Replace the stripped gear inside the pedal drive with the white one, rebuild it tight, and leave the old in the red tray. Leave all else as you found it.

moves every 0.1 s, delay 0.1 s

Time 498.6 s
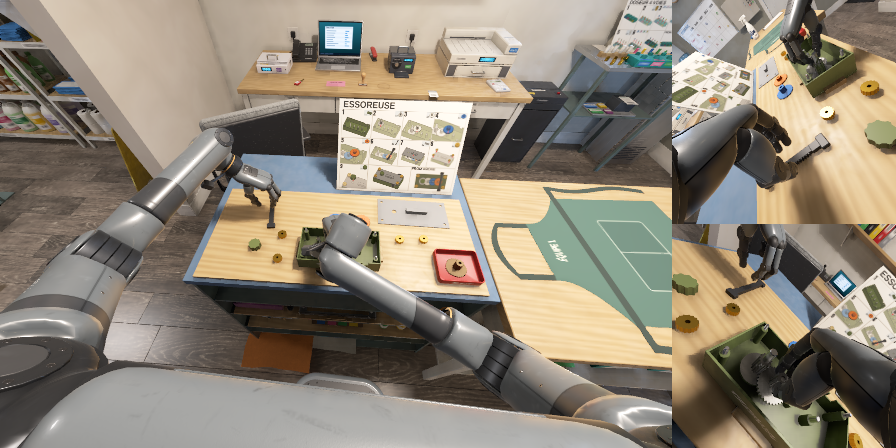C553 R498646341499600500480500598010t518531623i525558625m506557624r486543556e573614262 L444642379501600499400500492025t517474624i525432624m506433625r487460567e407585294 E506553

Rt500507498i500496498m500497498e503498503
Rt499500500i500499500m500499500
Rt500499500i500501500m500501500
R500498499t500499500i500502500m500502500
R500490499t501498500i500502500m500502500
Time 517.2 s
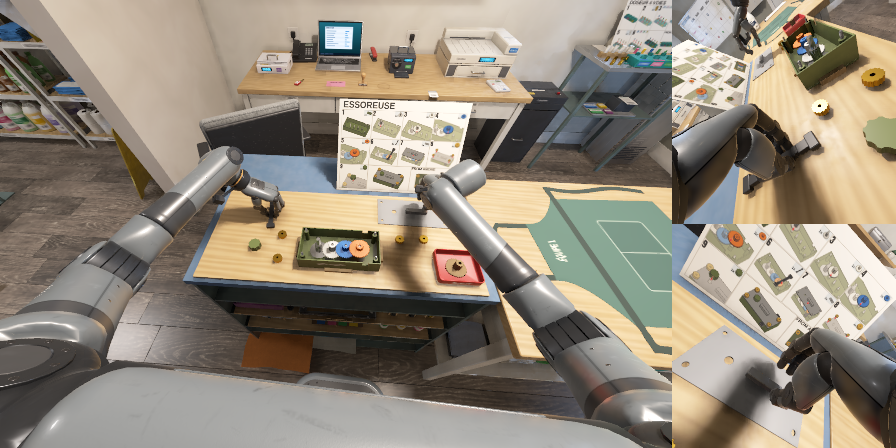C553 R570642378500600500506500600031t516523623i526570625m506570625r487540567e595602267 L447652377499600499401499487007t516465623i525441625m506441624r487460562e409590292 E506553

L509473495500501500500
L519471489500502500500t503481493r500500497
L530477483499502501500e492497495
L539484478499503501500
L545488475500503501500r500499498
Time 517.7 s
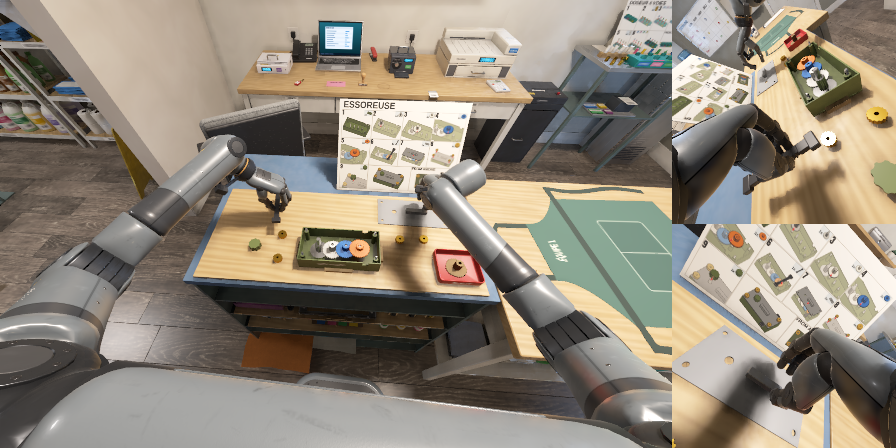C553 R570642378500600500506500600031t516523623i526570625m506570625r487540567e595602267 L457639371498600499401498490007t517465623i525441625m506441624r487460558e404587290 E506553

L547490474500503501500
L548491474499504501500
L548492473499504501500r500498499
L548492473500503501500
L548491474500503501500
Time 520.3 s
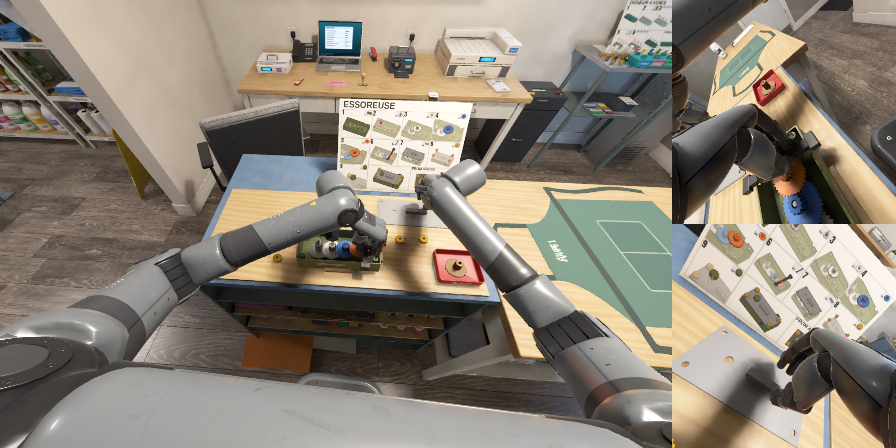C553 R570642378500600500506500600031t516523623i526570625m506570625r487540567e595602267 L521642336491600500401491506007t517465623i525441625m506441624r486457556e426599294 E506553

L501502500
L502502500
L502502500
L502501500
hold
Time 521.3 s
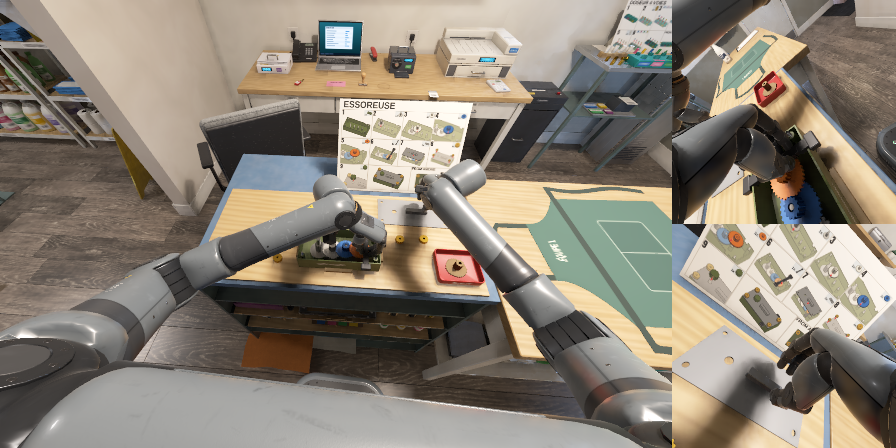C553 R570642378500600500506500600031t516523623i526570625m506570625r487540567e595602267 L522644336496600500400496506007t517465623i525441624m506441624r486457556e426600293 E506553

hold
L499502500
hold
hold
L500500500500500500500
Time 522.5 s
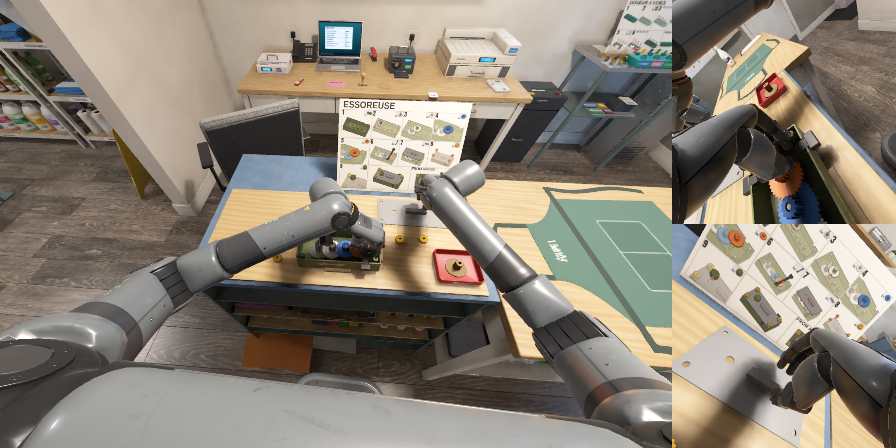C553 R570642378500600500506500600031t516523623i526570625m506570625r487540567e595602268 L521644336499600500400499505008t517466624i525441625m506441624r486457556e425601291 E506553

R499506500 L499491500t500502500i500498500m500498500
R499506500 L499479500t500502500i500498500m500498500
R498505500 L497468500t500504500i500496500m500496500
R498504500 L490464500m500497500r500501503
R498505501500501500500 L474472501r500501505
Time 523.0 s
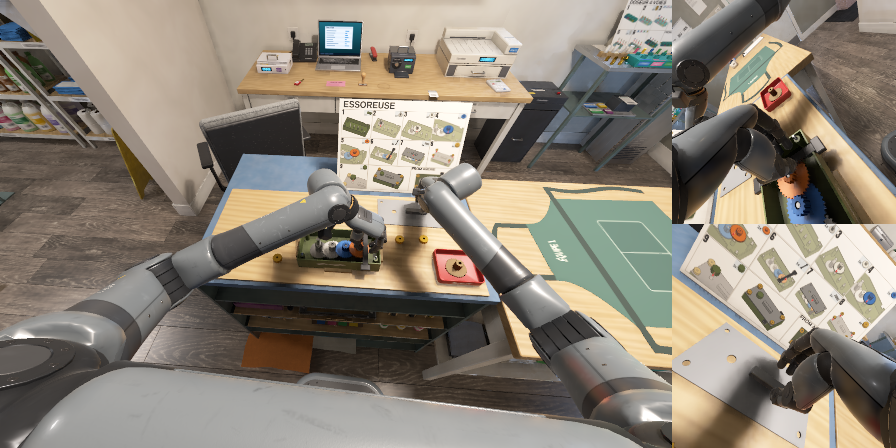C553 R569645378500600500506500600030t516524623i526570625m506570625r487540567e594602267 L521636336499600500400499505015t517469624i525438625m506438624r486457556e423599293 E506553

R498506501 L459483503m500499500r500501505
R498505501 L449493504r500501505
R498504500 L445499505r500501505
R499505500 L443503505r500501505
R499506500 L442504505
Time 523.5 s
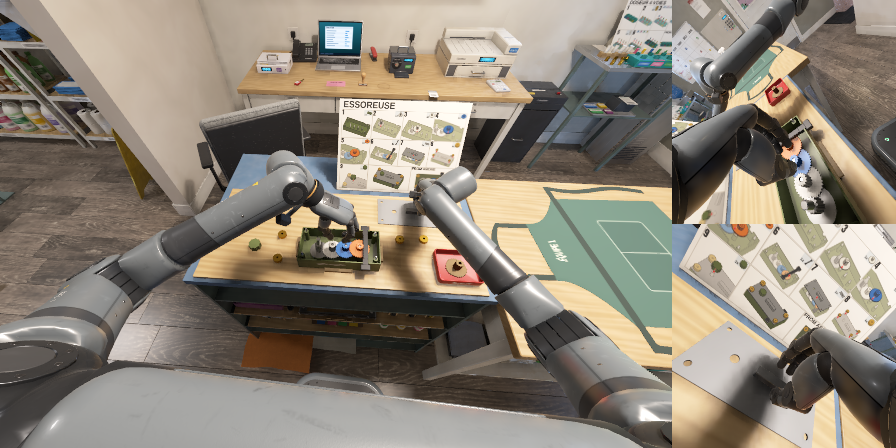C553 R568648379500600500507500600030t516524623i526570625m506570625r487540567e593603268 L499627338500600500400500505019t517471624i525435625m506435625r487459563e407593286 E506553

R499506500 L442505504
R499505500500501500500 L442505504
R498504500 L443505505
R498504501 L447504505
R500504501 L458503503
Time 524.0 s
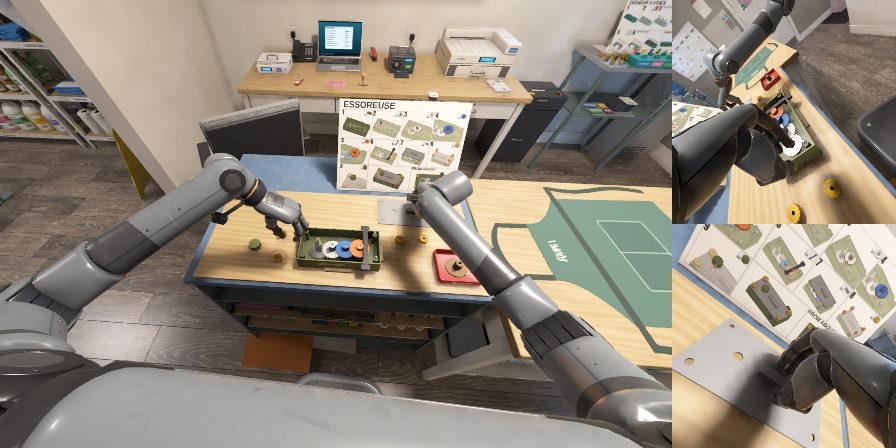C553 R568651379500600500508500600030t516524623i526570625m506570625r487540567e591604268 L466630340500600500400500506019t517471624i525435625m506435625r487459566e391586273 E506553

R500503500 L471502502
L486502502500499501500
L496501501
hold
hold
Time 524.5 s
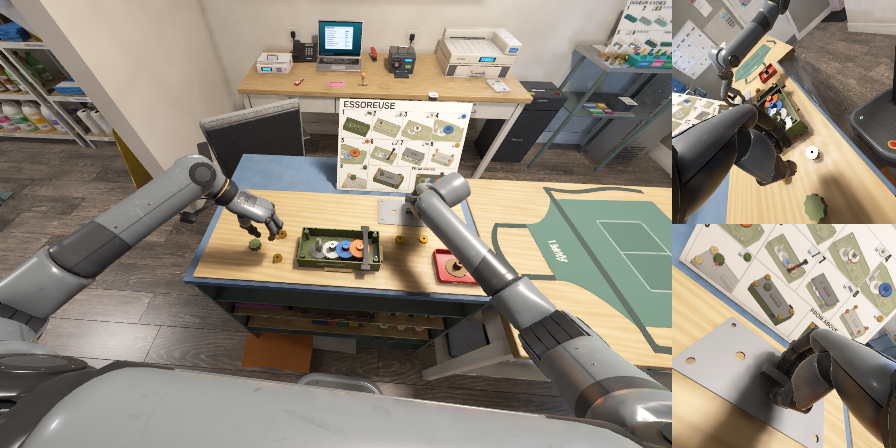C553 R567652379500600500508500600030t516524623i526570625m506570625r487540567e591604268 L453631341499600500400499505019t517471624i525435625m506435625r487459566e387583268 E506553

R501500501t500505500i500495500m500495500
hold
Ri500495500m500495500
R500500500t500504500i500495500m500495500
Rt500504500i500495500m500495500
Rt500504500i500495500m500495500
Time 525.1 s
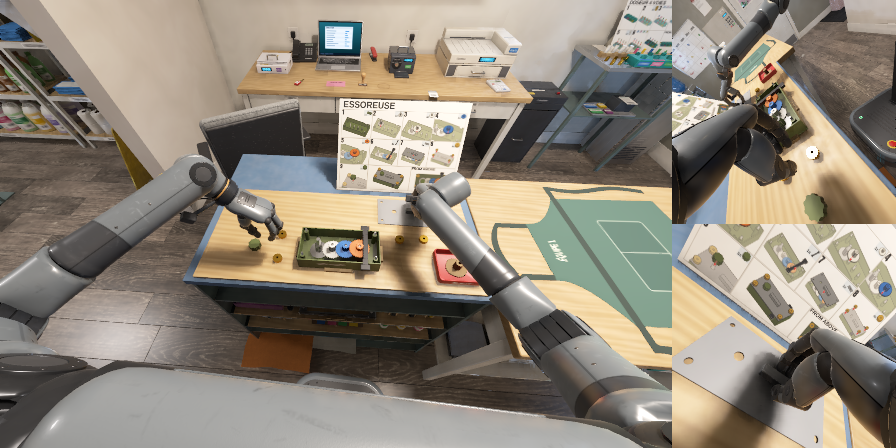C553 R567652379500600500508500600020t517529623i525565625m506565625r487540567e591604268 L453631341499600500400499505019t517471624i525435625m506435625r487459566e387583268 E506553

R500500500t500504500i499495500m500495500
Rt501500500i500498500m500499500
Rt501509497i500495498m500496498r500500499
Rt502519493i499491496m500492495r500500497
Rt503526490i499488495m500488494
Rr500500497
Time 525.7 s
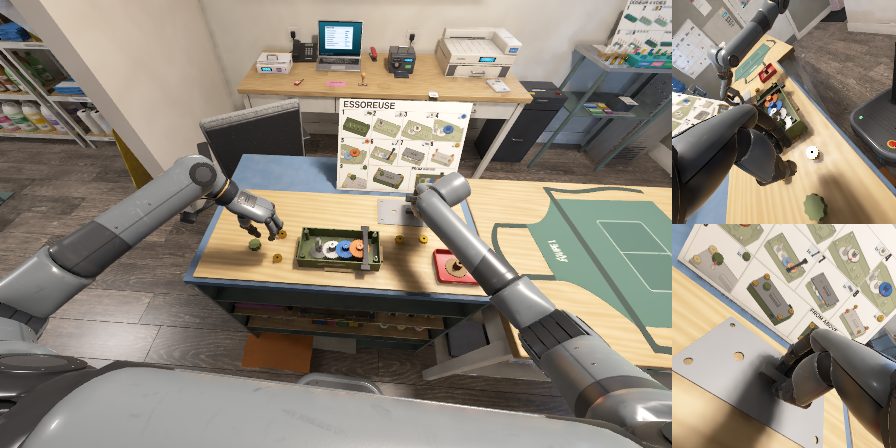C553 R567652379500600500508500600011t517532623i525560624m506560624r487540566e591604268 L453631341499600500400499505019t517471624i525435625m506435625r487459566e387583268 E506553

Ri499488496r500500497
R500498500r500500497
R500489500r500500497
R499479499
R490474494i499487495r500501497
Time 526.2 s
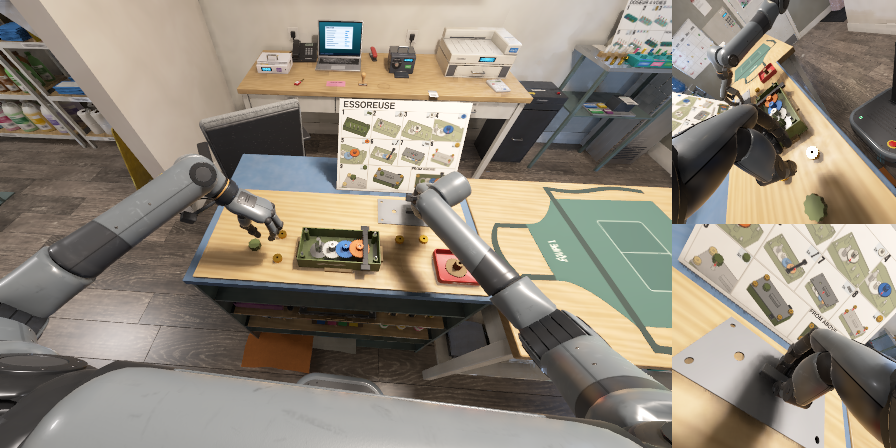C553 R567650379500600500508500600010t517533623i525560625m506560624r487540561e591604268 L453631341499600500400499505019t517471624i525435625m506435625r487459566e387583268 E506553

R479472487 L500499499
R469477480
R461483476500499500500r500501498
R456487473
R454489472e490508495
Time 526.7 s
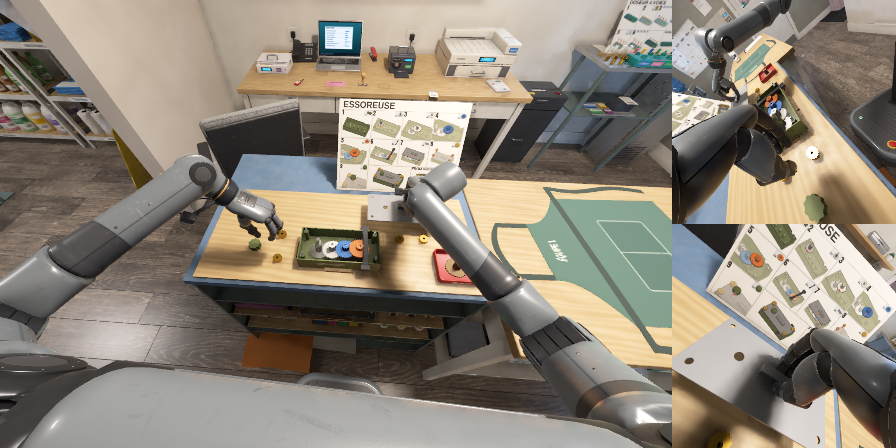C553 R555638371500600501508499600010t517533623i525560624m506560624r487541558e590605266 L453631341499600500400499505019t517471624i525435625m506435625r487459566e387583268 E506553

R453490472
R454490471
R454491471499499500500
R454491472
R457492474
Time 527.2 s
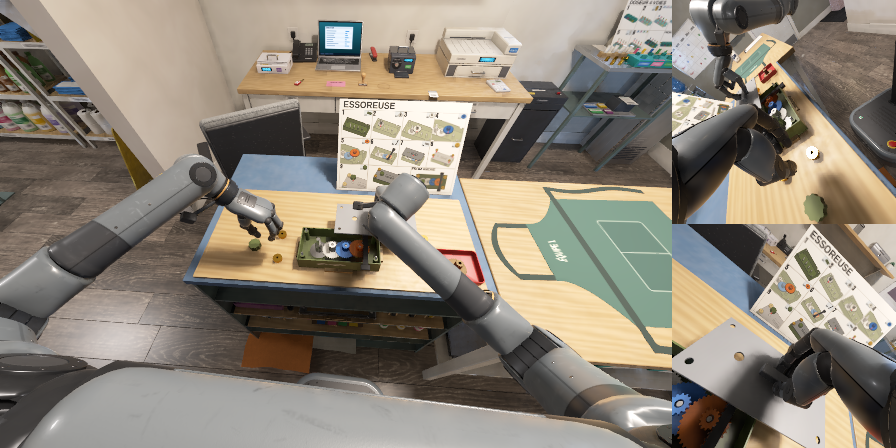C553 R529632355500600501507499600010t517533623i525560624m506560624r487542556e583611263 L453631341499600500400499505019t517471624i525435625m506435625r487459566e387583268 E506553

R460493476
R464495478500499500500 L500500500
R470499481
R481507488e493502500
R491513495
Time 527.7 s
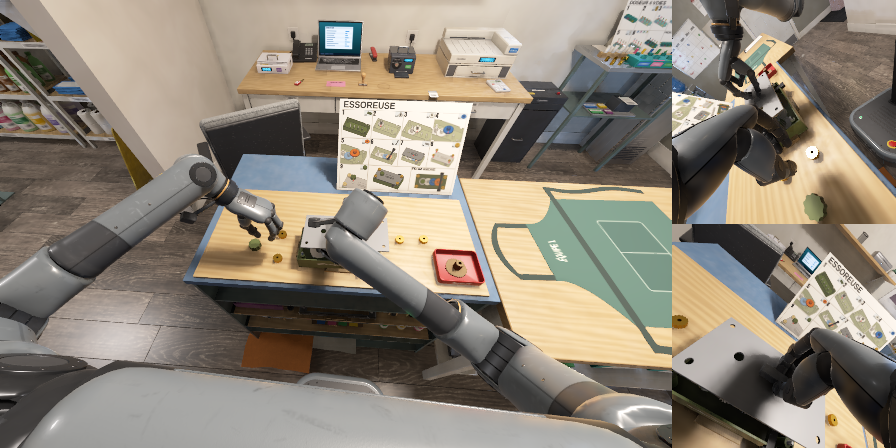C553 R508629342500600501506499600010t517533623i525560624m506560624r487542556e573614264 L453631341499600500400499505019t517471624i525435625m506435625r487459566e387583268 E506553

R498510499
hold
hold
hold
R500500499500500501500
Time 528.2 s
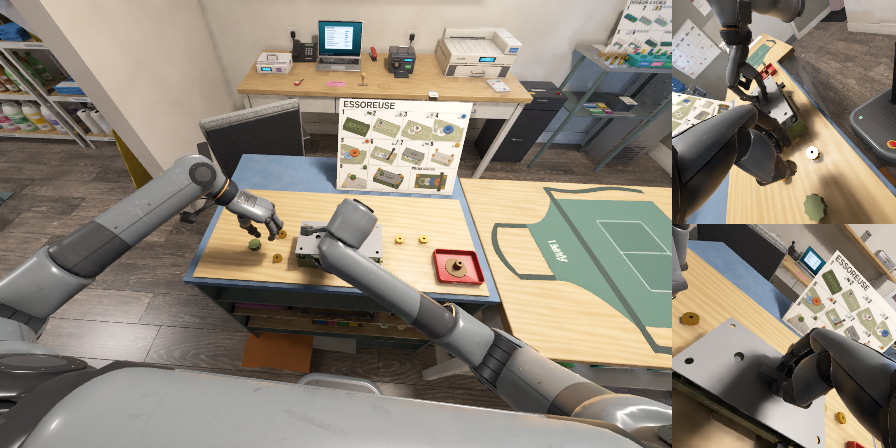C553 R506633341500600500506500600010t517533623i525560624m506560624r487542556e572614263 L453631341499600500400499505019t517471624i525435625m506435625r487459566e387583268 E506553

R501503499501499502500
R501505499502499502500
R500505499
R500505499
R500505500
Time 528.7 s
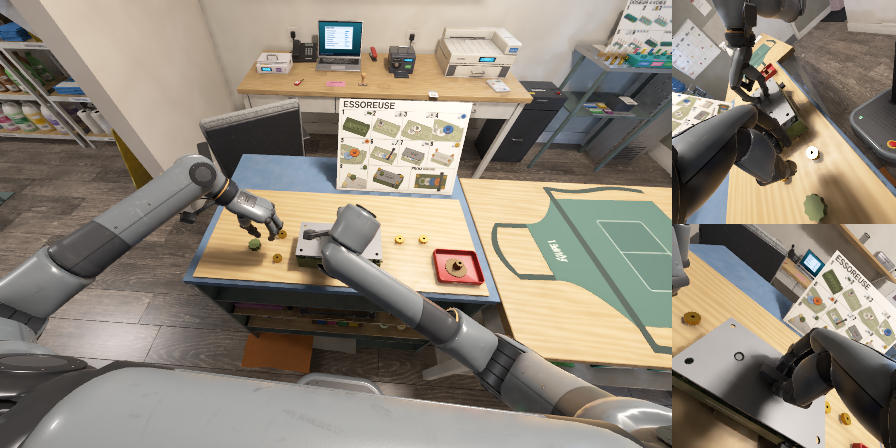C553 R506635341498600502505498600010t517533623i525560624m506560624r487542556e573615261 L453631341499600500400499505019t517471624i525435625m506435625r487459566e387583268 E506553

R500505500
R500505500
R500505500
R501505500
R500505500
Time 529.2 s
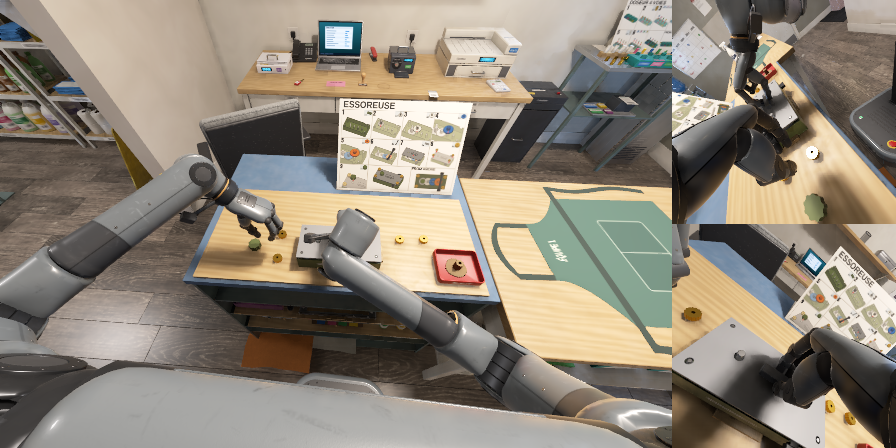C553 R506638341498600502505498600010t517533623i525560624m506560624r487542556e574615260 L453631341499600500400499505019t517471624i525435625m506435625r487459566e387583268 E506553

R500505500
R500504500
hold
hold
Rt502518494i499490497m500491497r500501500 L501501499t500502500i500498500m500497500
Rt501506498i500497499m500497499 L501503499t500508500i501492500m500492500
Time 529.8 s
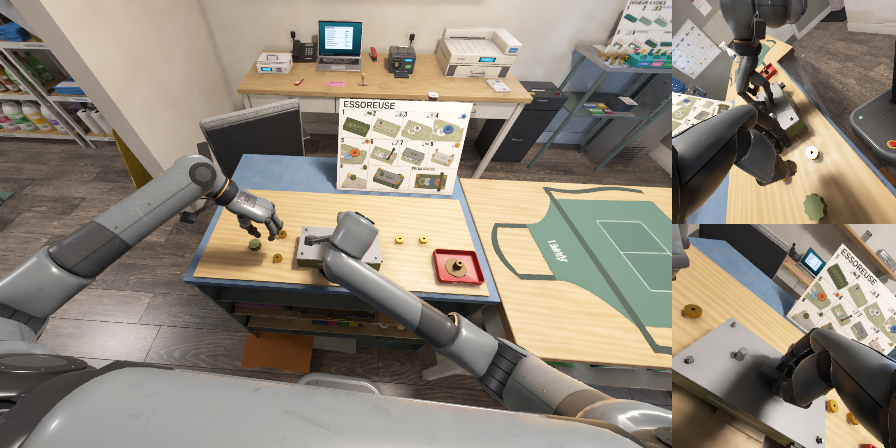C553 R506640341498600502505498600010t517533623i525560624m506560624r487542556e574615260 L453631341499600500400499505020t517471624i525435625m506435625r487459566e387583268 E506553

Rt500499500i500501500m500501500r500499500 L501504499500501500500
Rt500499500i500501500r500499500 L501504499
Rt500498500i500502500m500502500 L502505499500501500500
R500499499t500498500i500502500m500502500 L502505499
R500490499t500495500i501506500m500506500r500500502 L502505499500501500500
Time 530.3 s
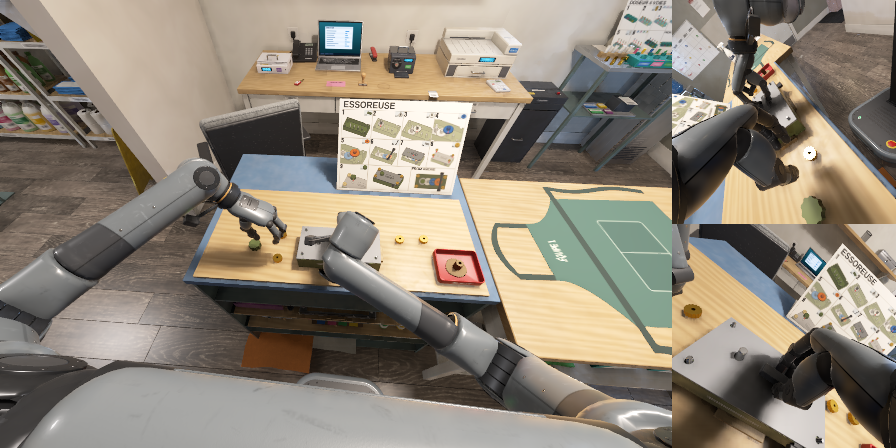C553 R506640341498600502505498600015t516531623i525562625m506562625r487541556e574615260 L454633341499600500400499507035t517479624i526427625m506427625r487459566e387583268 E506553

R504480500500498500500t500491500i501510500m500510500r500499505 L502506498500502500500
R518480504500486500500r500498506 L502506498
R535488507499473499500r500499506e546485498 L502505498500501500500
R548497509499464500500r500500505 L503505499500501500500
R554504510499459500500r500500504 L503505499500501500500
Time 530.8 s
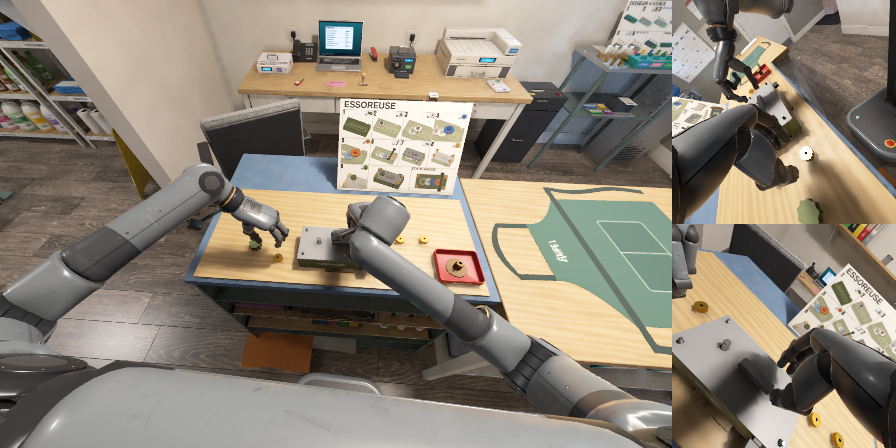C553 R517633343498600501477499597034t516522623i526572625m506572625r487540563e584612260 L455636340499600500400499509035t517479624i526427625m506427625r487459566e389585268 E506553

R555508511500457500500 L502505498500501500500
R555509511500457500500 L501506498500501500500
R555509511500458500500 L501506499500501500500
R555509512500459500500 L501505499500501500500
R555509512500459500500 L502504499500501500500
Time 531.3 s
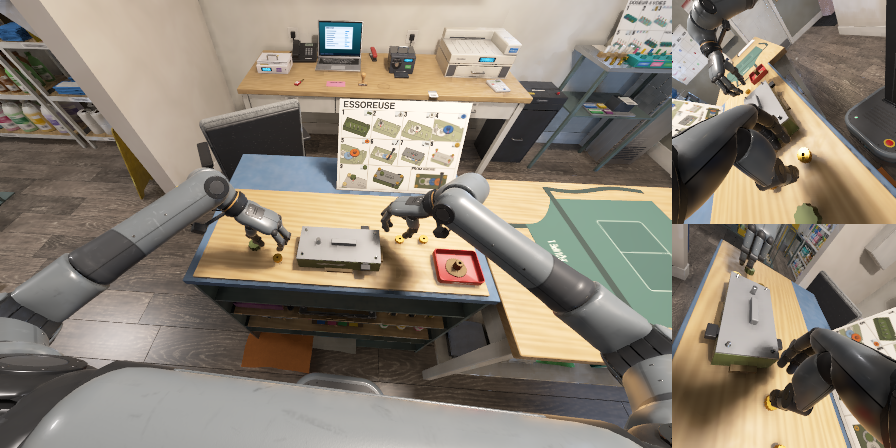C553 R547638348500600500414500551035t516521623i526573625m506573625r487540566e610592260 L455639339499600500401499511035t517479624i526427625m506427625r487459566e389586268 E506553

R552509511499460501500 L502505499500501500500
R541507509499467501500 L501504499500501500500
R529505506500476501500 L501503499
R516503503500487500500 L500502499
hold
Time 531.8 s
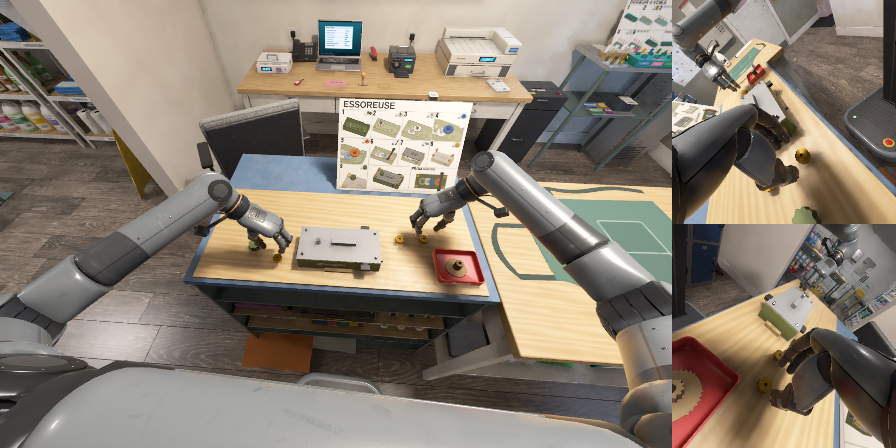C553 R569643353499600500400499494035t516521623i526573625m506573625r487540566e609583271 L456642338499600500401499512035t517479624i526427625m506427625r487459566e389587268 E506553

hold
R500500499
L500500499
R499503499 L501502497500501500500
R498506497 L503505495
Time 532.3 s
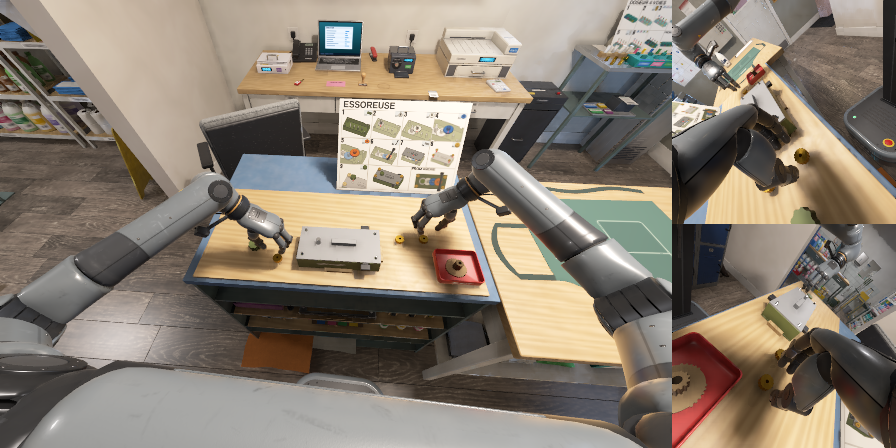C553 R570643353500600500400500493035t516521623i526573625m506573625r487540566e609583273 L456642338499600500401499512035t517479624i526427625m506427625r487459566e389587268 E506553

R498514495 L504513494
R497522494500500499500 L504521493
R498522496 L502522496
R499517499 L501517498
R500509500 L500509500
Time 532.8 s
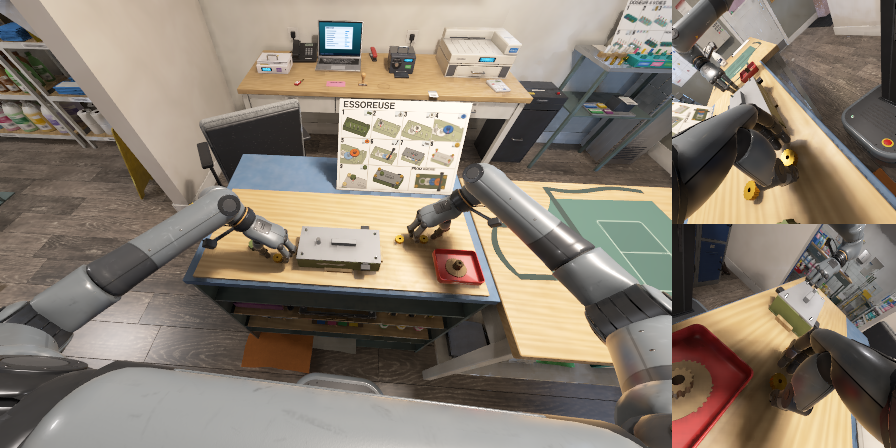C553 R568652351500600500400500493035t516521623i526573625m506573625r487540566e607586272 L458651336499600500401499513035t517479624i526427625m506427625r487459566e391590267 E506553

L500503500
R500500499
hold
Rt500501501i500497500m500498500 Lt500497500i500503500m500502500
Rt500504501i499495500m500495500 Lt500494500i499505500m500505500
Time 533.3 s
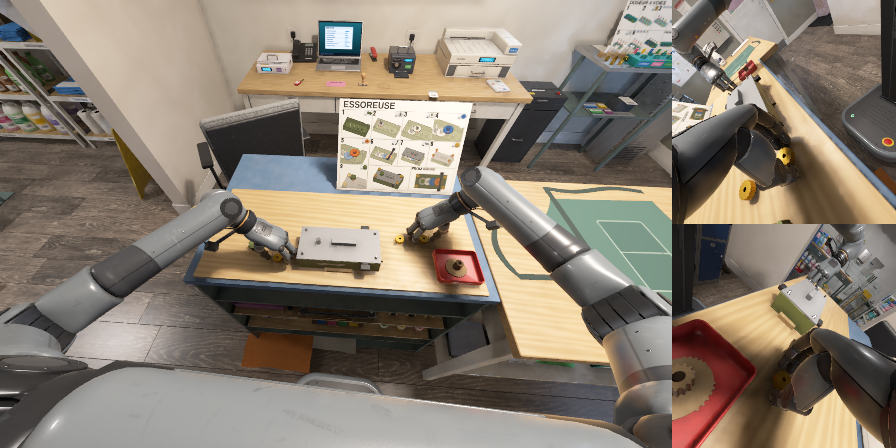C553 R568653351500600500400500493035t516521623i526573625m506573625r487540566e607587272 L458652336499600500401499513035t517479624i526427625m506427625r487459566e391591267 E506553

R499500501500499501500i499495500
Rt500506500i499494500m500495500 Lt500495500i499505500m500505500
R499499500500500500500t500506500i499494500m500495500 Lt500496500i499506500m500505500
Rt500505500i499494500m500495500 Lt500496500m500505500
Rt500506500i499494500m500495500 Lt500495500i499506500m500505500
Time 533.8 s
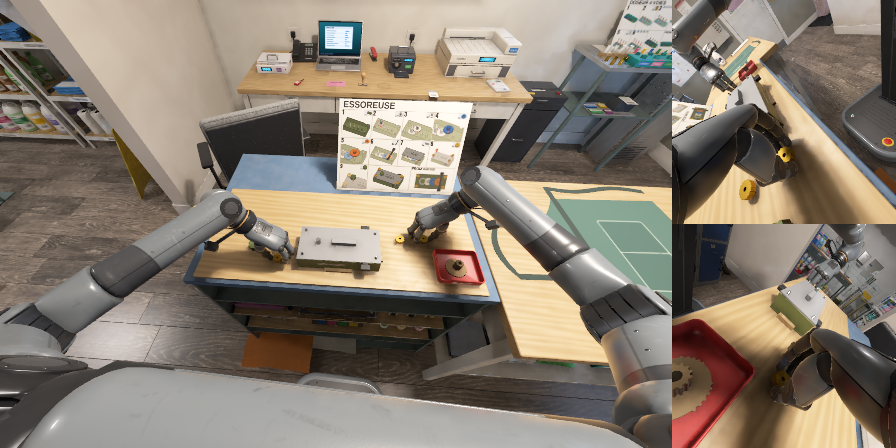C553 R568653351500600500400500492021t516528624i525564625m506565625r487540566e606587272 L458652335499600500401499513021t517472624i525435625m506435625r487459566e391591266 E506553

Rt500500499i500499500m500497500 Lt500499500i500501500m500501500
Rt501508498i500496499m500498499 Lt501493498i500504499m500503499r500500499
Rt502514496i500494498m500496498r500500498 Lt501487496i500506498m500505497r500500497
Rt502519495i499491497m500494497r500500497 Lt502483494i499508497m500508496
Rm500493497 Lt502485495r500500497
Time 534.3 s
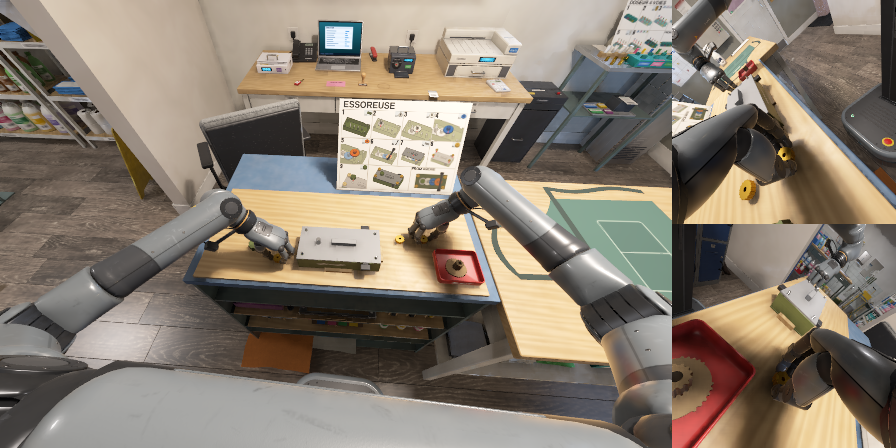C553 R568653351500600500400500492018t516529624i525563625m506563625r487540565e606587272 L458652335499600500401499513017t517470624i525437625m506436625r487459565e391591266 E506553

R500499500i499490497m500492497r500500497 L500499500t502484495i499509497m500508497r500500497
R500492500r500500497 L500491500
R498483499500498500500 L501481500500498500500r500500497
R489479494500484500500r500500497 L505475499500485500500
R479479488500468500500 L509473498500469500500r500500497e491497478
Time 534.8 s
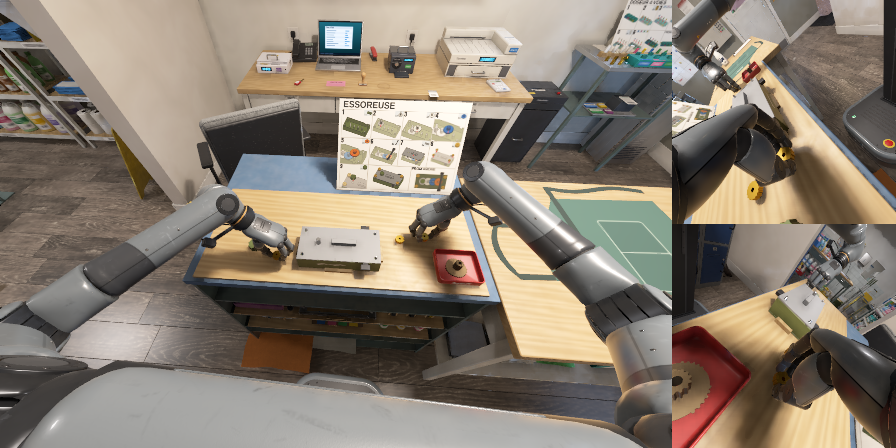C553 R567649350500600500401500488017t516529624i525562625m506563624r487540561e607586271 L458647336499600500400499509017t517470623i525437625m506436624r487459560e390589266 E506553

R473482485500459500500 L512478497500460500500e493503471
R471486484500456500500m500493497r500501498 L514484497500456499500e500511471
R471489485499456500500 L516488498500454499500r500499498e510522472
R471490485499455500500e481486526 L516489499500454500500e521532476
R471491485500455500500r500501499e484474528 L516490499500454500500
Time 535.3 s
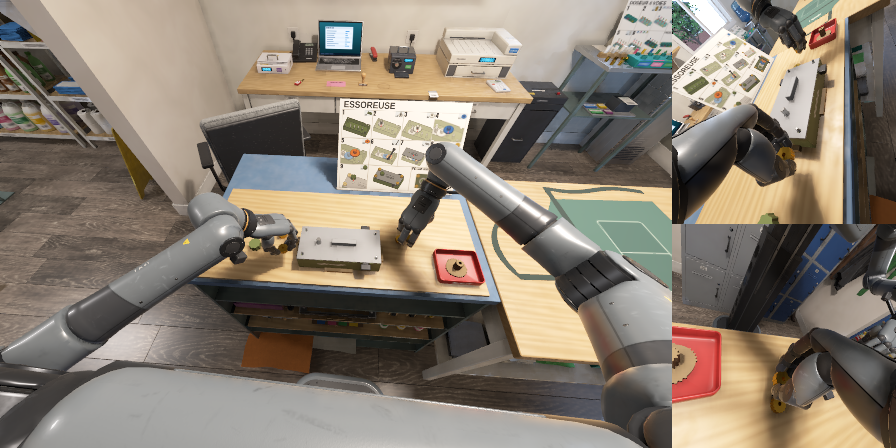C553 R553640342500600500439500421017t516529624i525562625m506563624r487541558e600583283 L466637335499600499424499435017t517470623i525437625m506436624r487459557e389594253 E506553

R471491485500456500500e485466528 L516491498501454501500
R471491484500457499500e482463528 L515493498501454501500
R471492484500457499500r500501499e478463526 L515494499500454501500
R471493485499457500500e473462524 L516496499500454501500
R473495486499459500500e473467519 L515498499500456501500
